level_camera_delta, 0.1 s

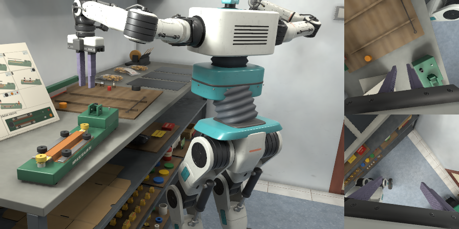R 423 230 1888, 0 100 0, 92 0 40, 128. L -288 290 1225, 1 100 1, 86 0 -52, 34. Base. Camera 428, 2 30 95, 100 -5 0

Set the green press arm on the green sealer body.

R501500500500500500500 L500500500500500500500 B500500436
